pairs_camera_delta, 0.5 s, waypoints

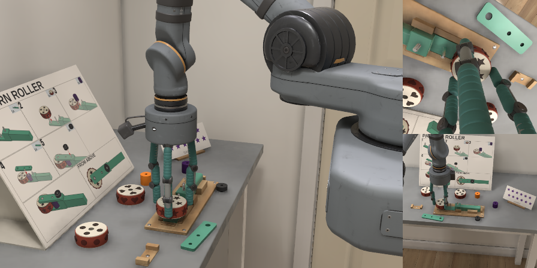R -61 138 1070, -1 95 31, 81 19 -55, 62. Camera 519, 1 -95 -32

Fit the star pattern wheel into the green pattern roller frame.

position x=+0 y=+11 z=+4 rotation rx=+0.0 ry=+0.0 rz=+0.0 grip=-5
